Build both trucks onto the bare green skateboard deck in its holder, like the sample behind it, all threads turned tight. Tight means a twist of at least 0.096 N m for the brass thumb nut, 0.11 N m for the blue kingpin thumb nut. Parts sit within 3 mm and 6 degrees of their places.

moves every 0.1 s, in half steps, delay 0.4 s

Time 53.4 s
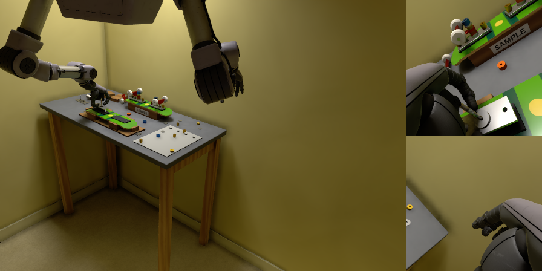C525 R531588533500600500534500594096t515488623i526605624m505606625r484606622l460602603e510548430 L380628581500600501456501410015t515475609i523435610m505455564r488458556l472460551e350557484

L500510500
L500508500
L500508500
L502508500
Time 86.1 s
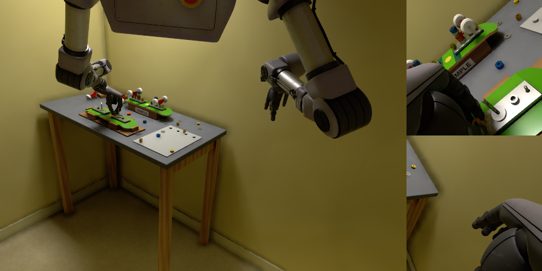C525 R570588496500600500509500600096t515488623i526605624m505606625r484606622l460602603e577548391 L402627565499600500428499430005t516463624i521442625m505444625r489460561l473462555e401558474

L502500500r500499499l500499499
hold
Lt499491497i500505498m500504498
Lt500498500i500501500m500501500r500501500l500501500
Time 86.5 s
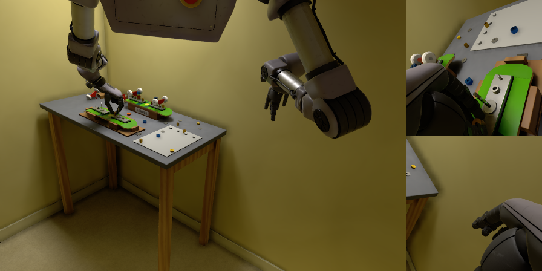C525 R570588496500600500509500600096t515488623i526605624m505606625r484606622l460602603e577548391 L402627565500600501402500478005t516463624i521442625m505444625r488459557l473462552e402547494

L500500500500486500500t500501500i500499500m500499500r500501501l500501501
L500500500500452500500
L500500498500424500500i500499500m500499500
L502500498500402500500t500500499i500499500m500499500
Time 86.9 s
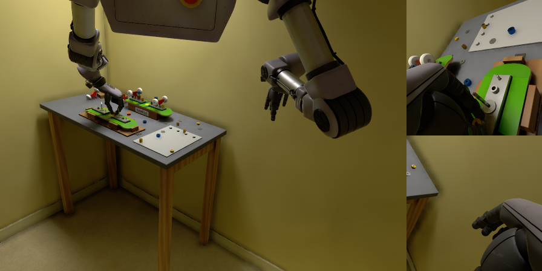C525 R570588496500600500509500600096t515488623i526605624m505606625r484606622l460602603e577548391 L402627565500600500402500478005t516463625i521442625m505444625r488458556l472461552e402546494

L502500500500388500500t500503500i500496500m500496500
L502500500502384500500t500504499m500496499
L502500500502384500500t500503500i500498500
L502500502502384500500m500499500r500501504l500501503
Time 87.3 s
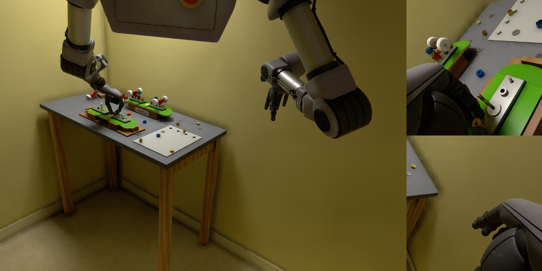C525 R570588496500600500509500600096t515488623i526605624m505606625r484606622l460602603e577548391 L402627565499600499422499437010t516465625i522440626m505441625r488459557l473462553e400557477

L502498502502388502500i500501499r500501506l500501505
L501498504502394502500i500501500r500501506
L502500502504434503500r500500504l500500503
Lr500500503l500500502
